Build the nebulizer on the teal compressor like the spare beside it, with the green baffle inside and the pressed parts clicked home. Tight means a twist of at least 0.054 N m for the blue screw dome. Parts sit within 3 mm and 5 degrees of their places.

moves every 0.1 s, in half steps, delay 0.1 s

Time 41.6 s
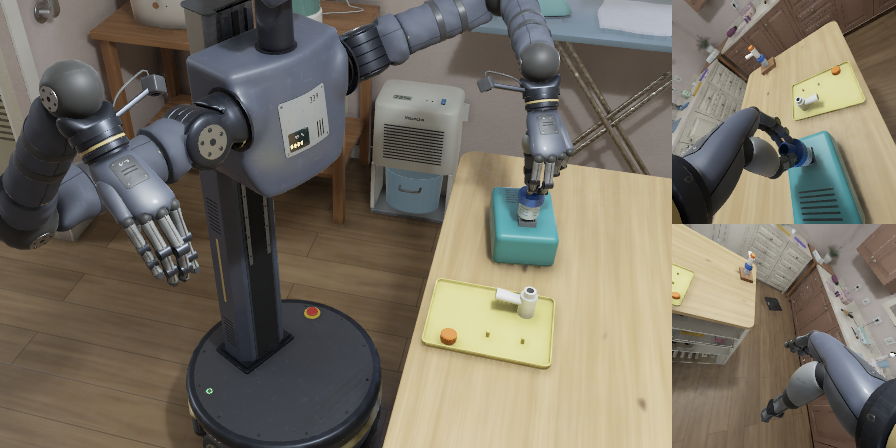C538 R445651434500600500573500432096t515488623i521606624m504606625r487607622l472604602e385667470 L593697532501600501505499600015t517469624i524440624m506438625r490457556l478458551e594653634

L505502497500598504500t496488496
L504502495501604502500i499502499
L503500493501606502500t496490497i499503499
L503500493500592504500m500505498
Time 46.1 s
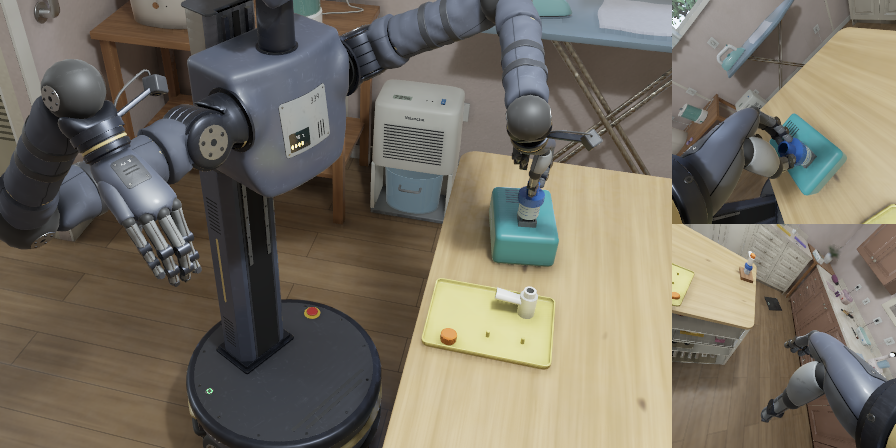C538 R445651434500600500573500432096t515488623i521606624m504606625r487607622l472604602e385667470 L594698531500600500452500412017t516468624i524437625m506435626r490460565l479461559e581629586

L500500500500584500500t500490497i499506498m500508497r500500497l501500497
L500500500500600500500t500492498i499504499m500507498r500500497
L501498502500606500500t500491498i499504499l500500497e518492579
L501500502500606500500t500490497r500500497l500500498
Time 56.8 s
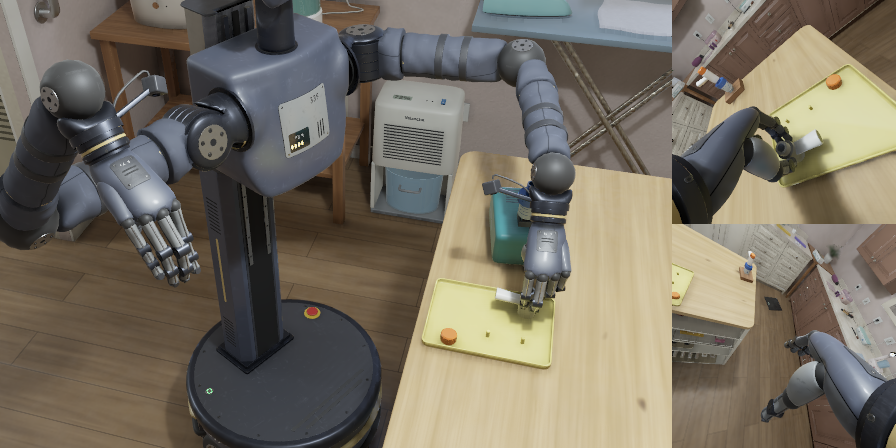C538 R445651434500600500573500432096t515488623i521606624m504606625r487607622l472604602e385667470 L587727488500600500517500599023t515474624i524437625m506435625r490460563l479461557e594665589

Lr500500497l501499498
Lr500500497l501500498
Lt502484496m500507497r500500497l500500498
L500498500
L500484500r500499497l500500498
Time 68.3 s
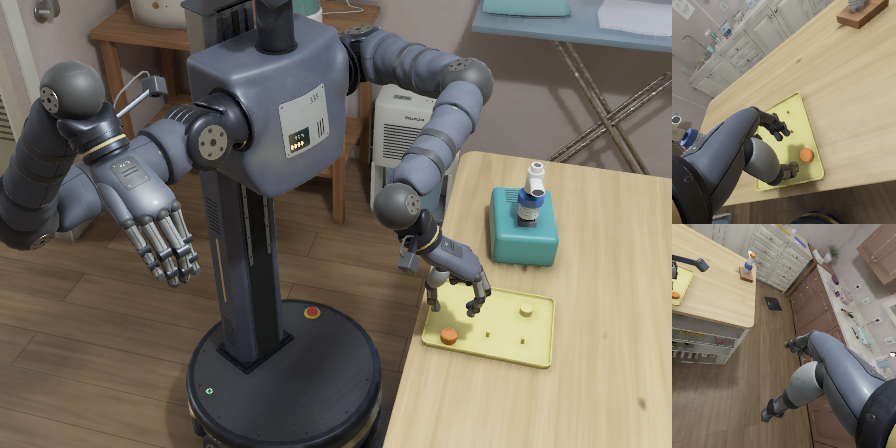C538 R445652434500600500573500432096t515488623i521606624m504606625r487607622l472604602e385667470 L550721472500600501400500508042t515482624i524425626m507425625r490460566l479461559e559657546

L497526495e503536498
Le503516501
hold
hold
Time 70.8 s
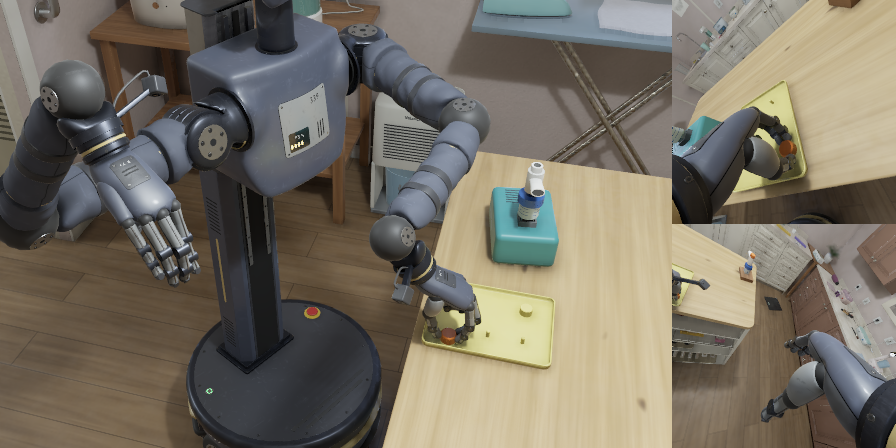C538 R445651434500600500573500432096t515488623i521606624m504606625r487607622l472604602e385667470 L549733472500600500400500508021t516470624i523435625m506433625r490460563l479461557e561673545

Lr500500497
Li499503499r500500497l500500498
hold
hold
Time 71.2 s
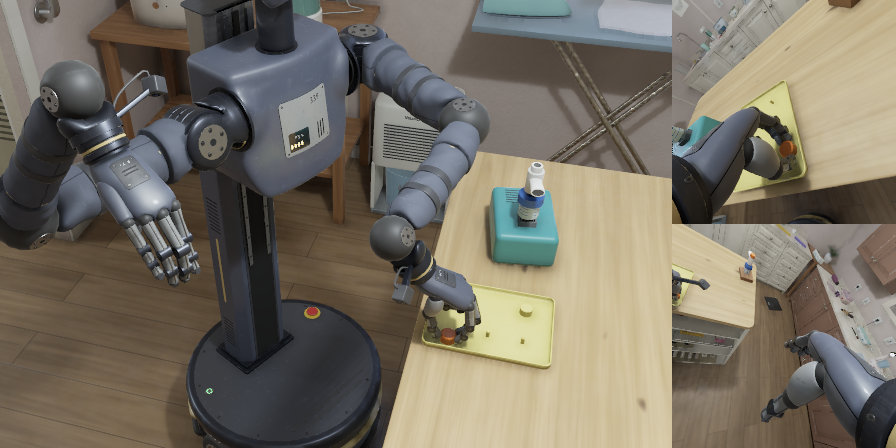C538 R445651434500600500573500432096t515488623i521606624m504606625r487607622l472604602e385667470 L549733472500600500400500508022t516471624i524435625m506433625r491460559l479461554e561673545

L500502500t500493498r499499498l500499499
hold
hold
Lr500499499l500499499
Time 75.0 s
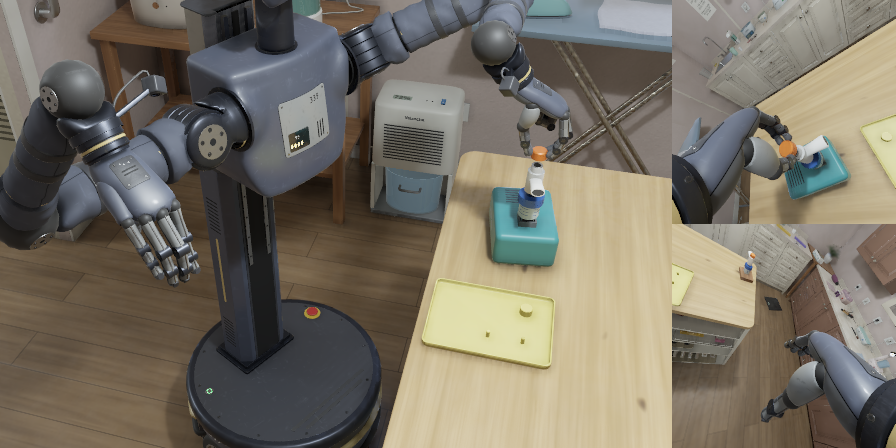C538 R445651434500600500573500432096t515488623i521606624m504606625r487607622l472604602e385667470 L593680532500600500400500508021t515471624i524435625m506433625r490457556l478458551e589633612

L503522501
L500520500
L498516501
L500512500t501490497i499504499
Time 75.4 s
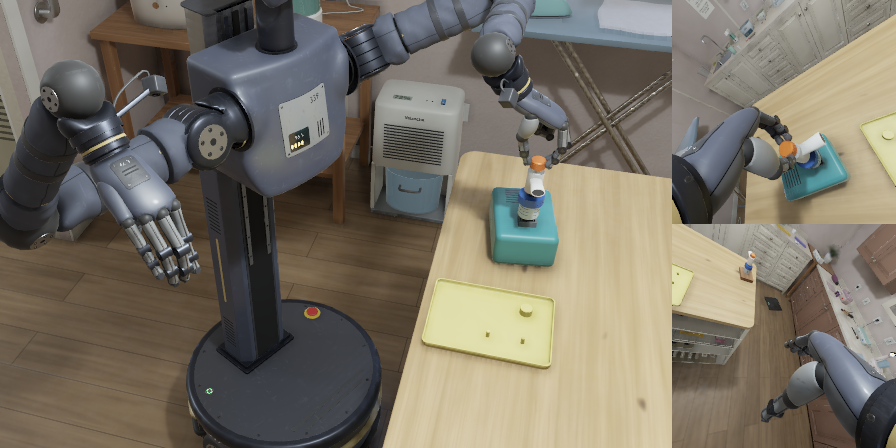C538 R445651434500600500573500432096t515488623i521606624m504606625r487607622l472604602e385667470 L593684532500600500400500508021t515471624i524435625m506433625r490457556l478458551e590635612

hold
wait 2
Lt500495499i500502500m500503499
Lt499500500i501500500m500501500
Lt500502500i500499500m500498500
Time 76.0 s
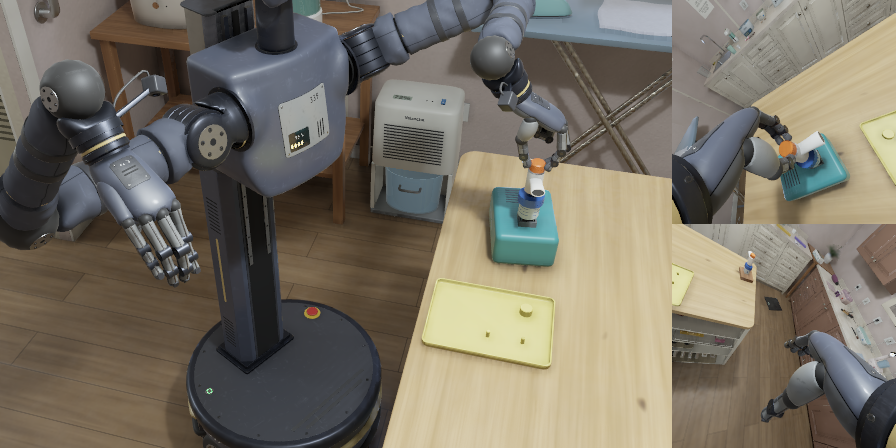C538 R445651434500600500573500432096t515488623i521606624m504606625r487607622l472604602e385667470 L593685531500600500400500508022t515471624i524435625m506433625r490457556l478458551e590635612

Lt500503500i500497500m500497500
L500500500m500497500
hold
Lt500502500i500499500r500501502l500501501
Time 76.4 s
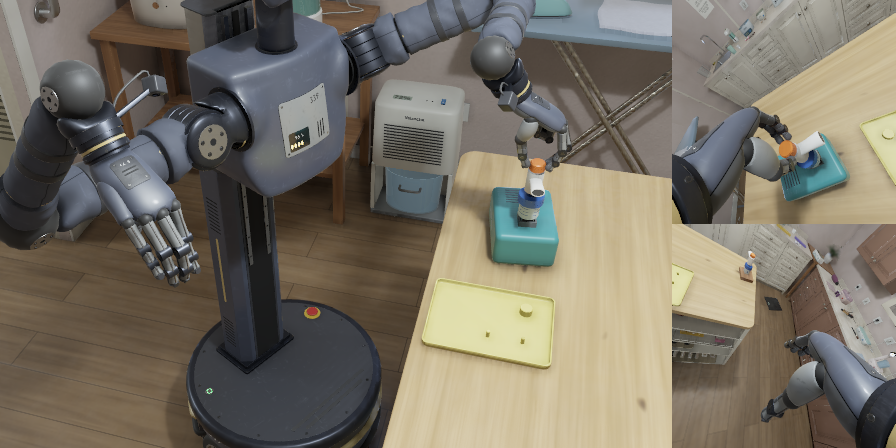C538 R445651434500600500573500432096t515488623i521606624m504606625r487607622l472604602e385667470 L593685531500600500400500508028t515474624i524432625m506430625r490457556l478458551e590635612

Lt500503500i500499500r500500504l500500503
Li500498500r500501504l500501504
Lr500502506l501503504
L500494500r500502505l501502505
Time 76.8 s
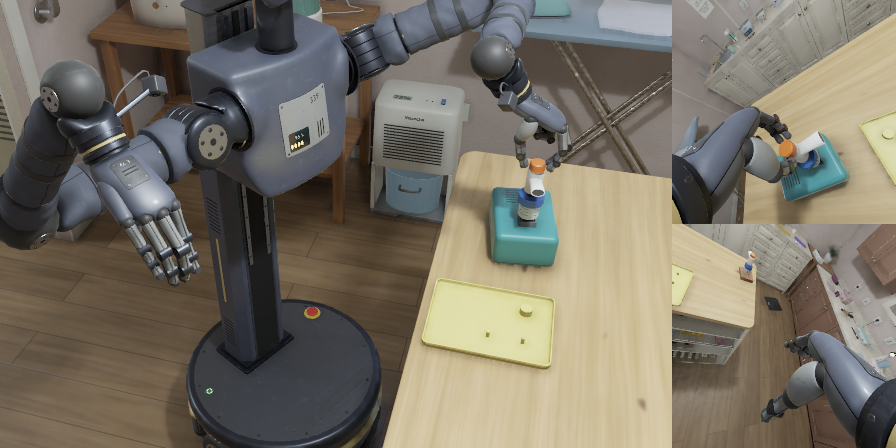C538 R445651434500600500573500432096t515488623i521606624m504606625r487607622l472604602e385667470 L593685531500600500400500508031t515476624i524430625m506430625r490458561l478460555e590635611

L500486500r500501504
L500480500t500492500i500508500m500508500r500500503l500500503
L500480500t500489500i500511500m500511500
L499484503t500492500i500508500m500508500
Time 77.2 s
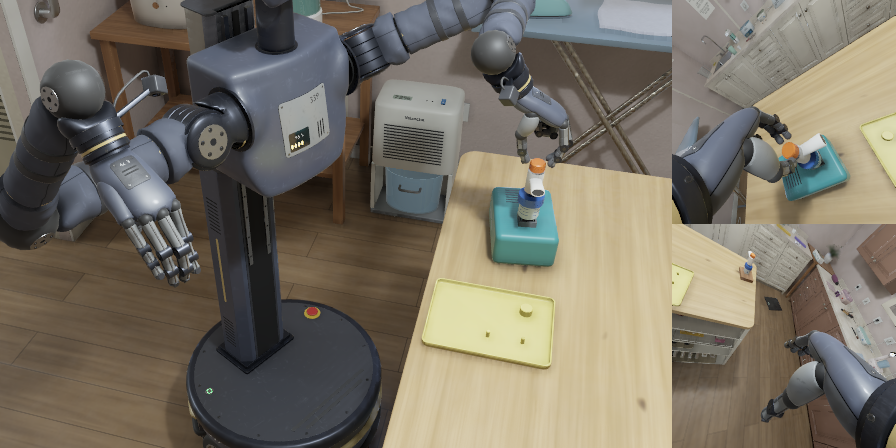C538 R445651434500600500573500432096t515488623i521606624m504606625r487607622l472604602e385667470 L593681531500600500400500508020t515471624i524436625m506436625r490460566l478461559e590634612

Lt501496499i499501499m500502499
Lt500499500i500503500m500503500
Li500501500m500501500
Lt500495499i500504500m500504499r500500498l501500499
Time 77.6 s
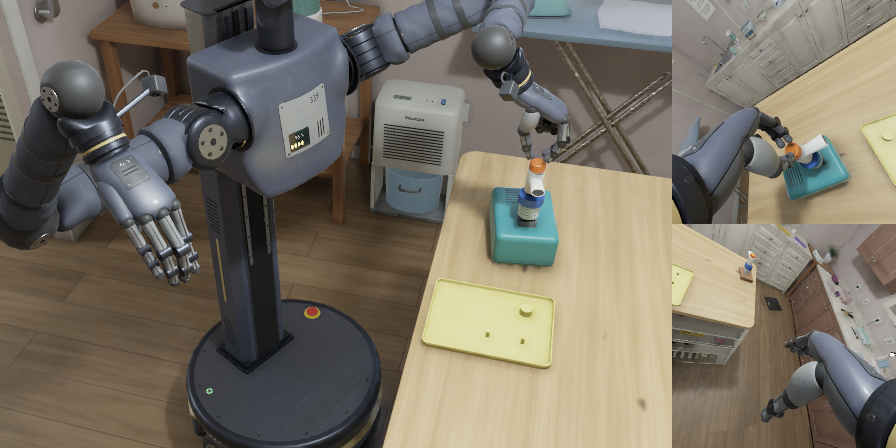C538 R445651434500600500573500432096t515488623i521606624m504606625r487607622l472604602e385667470 L593680532500600500400500508012t515467624i524440625m506440625r490459566l478461559e590633612

Lt500497500i500504500m500505500r500501500l501500500
Lt500497500r500500501
Lt500499501i500504500l500500501
Lt500498500i500504500m500504500
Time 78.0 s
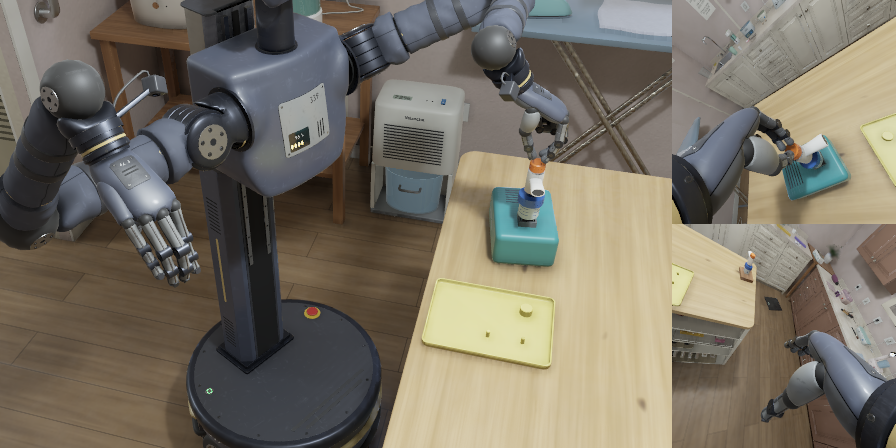C538 R445651434500600500573500432096t515488623i521606624m504606625r487607622l472604602e385667470 L593680532500600500400500508004t515464624i524444625m506445625r490460566l479461559e590633612

Lt500497500i500504500m500505500
Lt500496500i500504500
L500500500i500503500
L503508501t500497500
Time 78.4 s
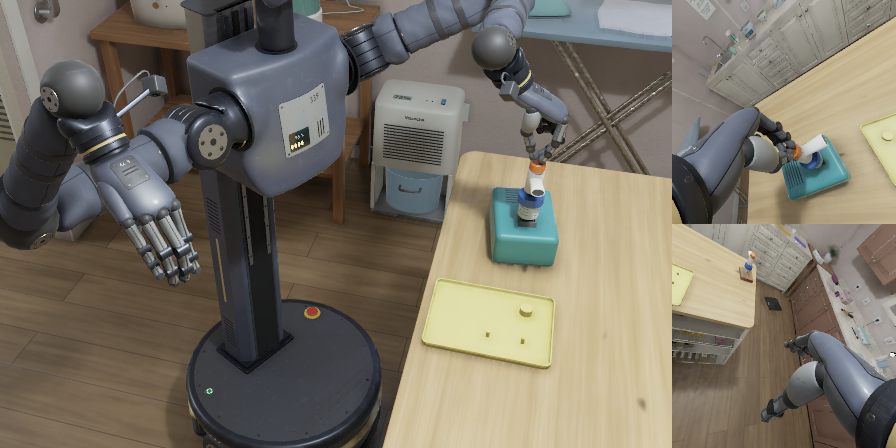C538 R445651434500600500573500432096t515488623i521606624m504606625r487607622l472604602e385667470 L593680532500600500400500508000t515460624i524449625m506449625r490460566l479461560e590633612

L503514501t500499500m500501500
L501518502t501492497i499504498m500504498r500500498l500500498e501502502
L501522502t501485494i498507497m499507496r500500497l501500497e501502502
L502530503t502483493i497508497m499508496
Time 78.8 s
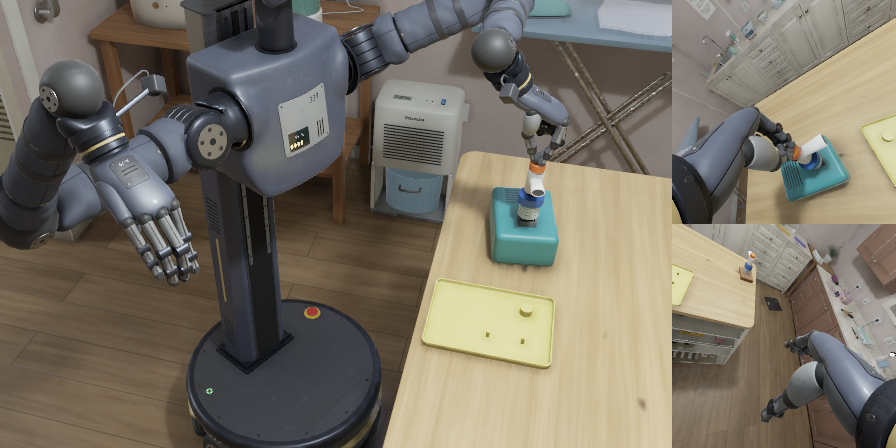C538 R445651434500600500573500432096t515488623i521606624m504606625r487607622l472604602e385667470 L593682532501600499400501508000t515459624i524451625m506451624r490460565l479461558e590634612

L504536502r500500497l501499497
L505542504r500500497
L505550504l500500498
Lr500500497l500500498
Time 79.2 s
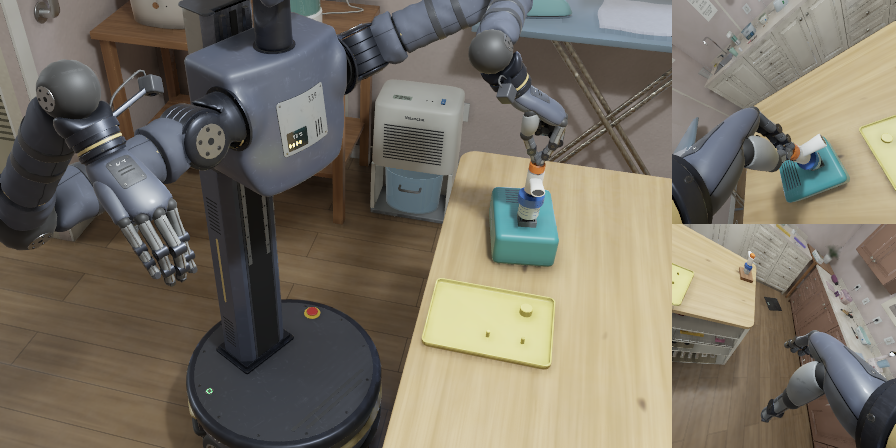C538 R444651434500600500573500432096t515488623i521606624m504606625r487607622l472604602e385667470 L593682531502600497400502508000t515458623i523451625m506452624r490460561l479460555e590634613

hold
Lr500500497l500499498
hold
L508548505
L508536505r499499498l500499498
L507522503
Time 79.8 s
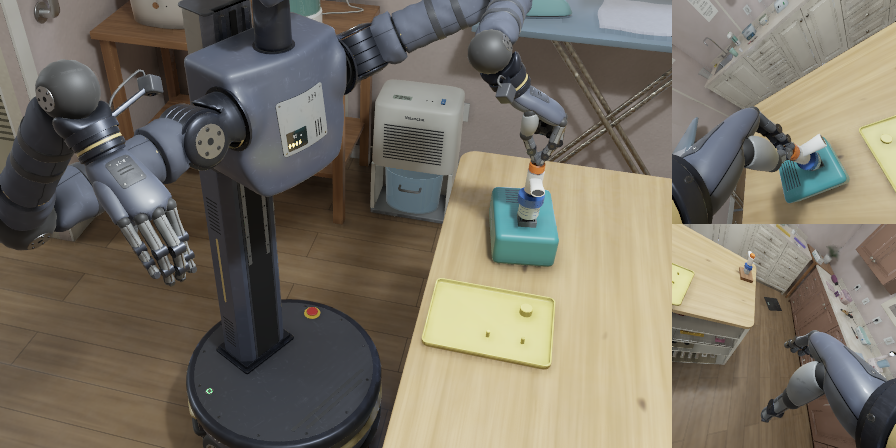C538 R444651434500600500573500432096t515488623i521606624m504606625r487607622l472604602e385667470 L593682532502600497400502508000t515458623i523451625m506452624r491460558l479460553e590634613

L507504503
L503486505t502486495i499506497m500505497r500499499
L491462504t501494497i500499499m500498499r500500501l500500501
L475444502t500511501i502484502m501484501r500501506l501501503e483468496
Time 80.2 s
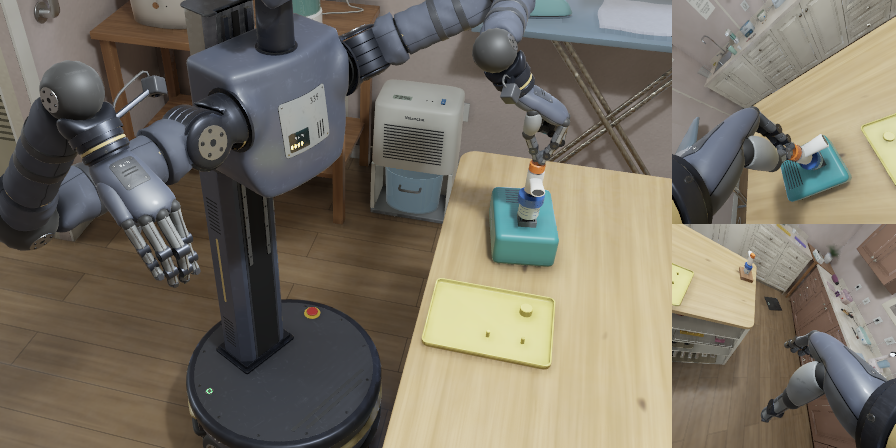C538 R446651434500600500573500432096t515488623i521606624m504606625r487607622l472604602e385667470 L594680532500600500400500508000t515457623i523451625m506452624r490459556l478459551e589633613

L456448502t500522501i501477501m500476501r500501505l501502507e481464496
L446464504t500523501i501482500m500478501l500501504
L453478504i499488499r500500502
L469488503t500507500r500500502l500500502e486478497
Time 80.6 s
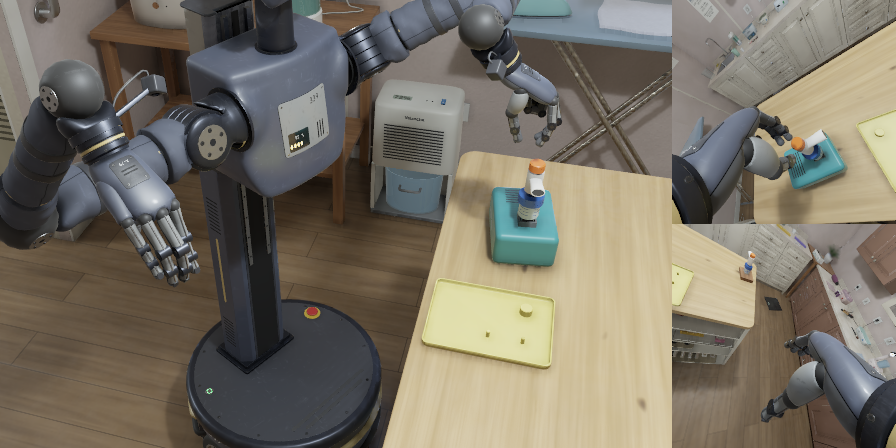C538 R445651434500600500573500432096t515488623i521606624m504606625r487607622l472604602e385667470 L584671533500600500400500508033t515477624i524430626m506428625r490460562l478460556e586627611

L485496503e488482500
Lr500500502
L500500500r500500502l500500502
Lr500500502
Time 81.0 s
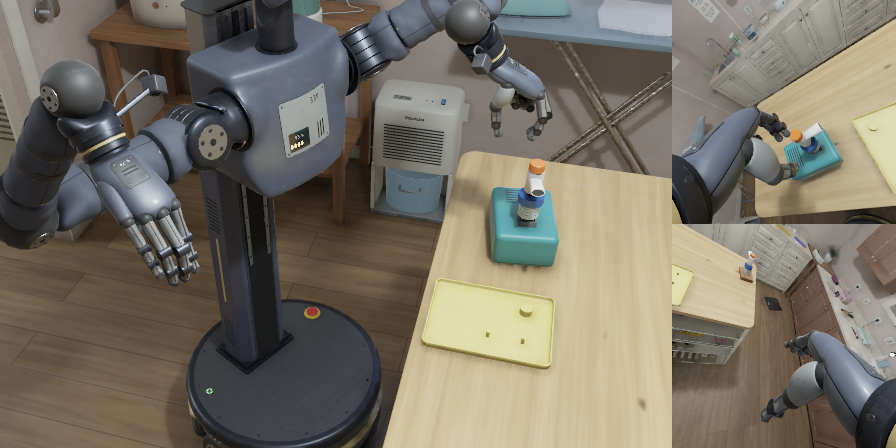C538 R445651434500600500573500432096t515488623i521606624m504606625r487607622l472604602e385667470 L581669533500600500400500508040t515481624i523426625m506426625r490460564l478461558e584624611

Lr500500502
hold
hold
hold
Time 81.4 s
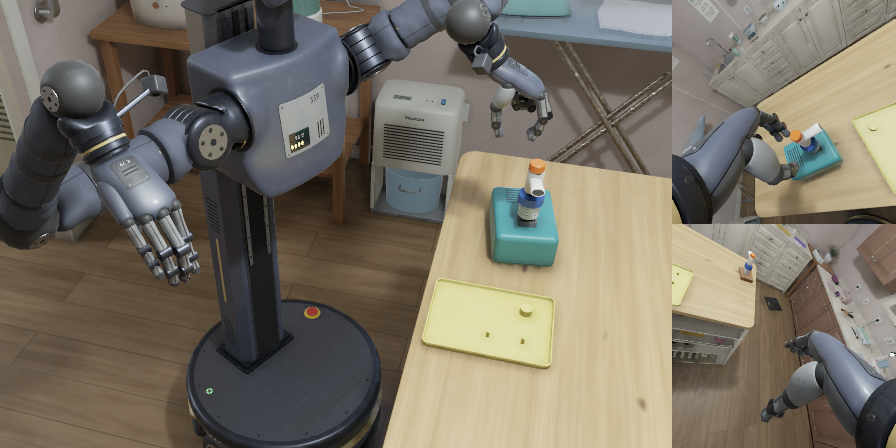C538 R445651434500600500573500432096t515488623i521606624m504606625r487607622l472604602e385667470 L581669533500600500400500508040t515481624i523426625m506426625r490460566l478461560e584624611

hold
hold
hold
hold
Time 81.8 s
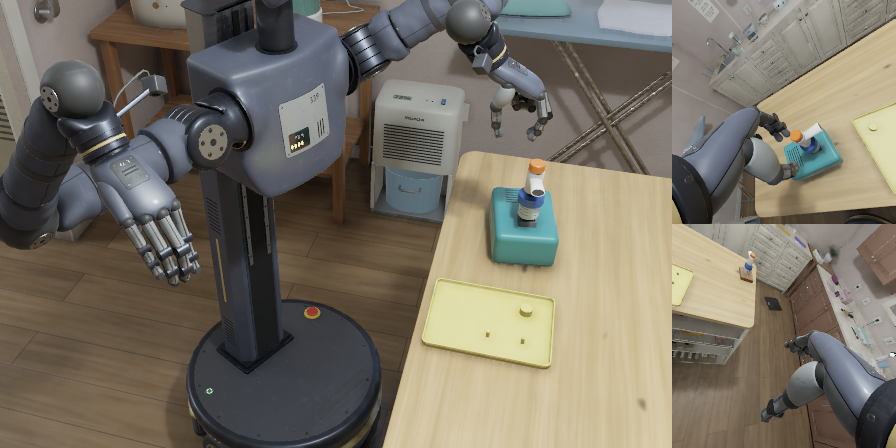C538 R445651434500600500573500432096t515488623i521606624m504606625r487607622l472604602e385667470 L581669533500600500400500508040t515481624i523426625m506426625r490460566l478461560e584624611

hold
hold
hold
hold
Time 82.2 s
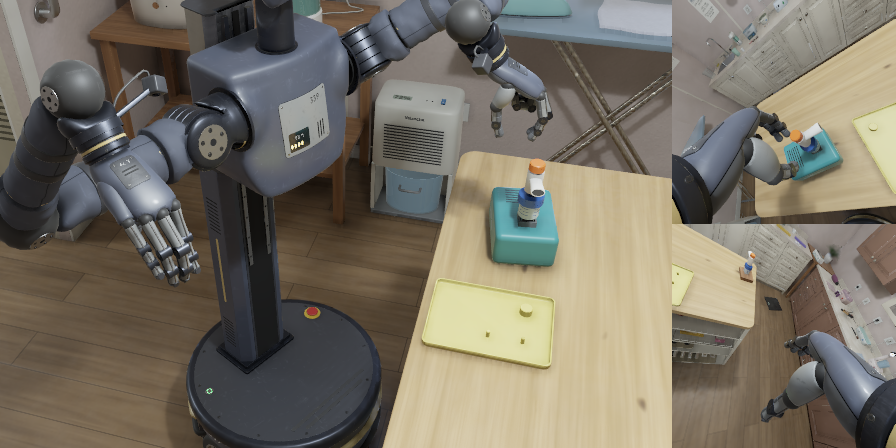C538 R445651434500600500573500432096t515488623i521606624m504606625r487607622l472604602e385667470 L581669533500600500400500508040t515481624i523426625m506426625r490460566l478461560e584624611

done
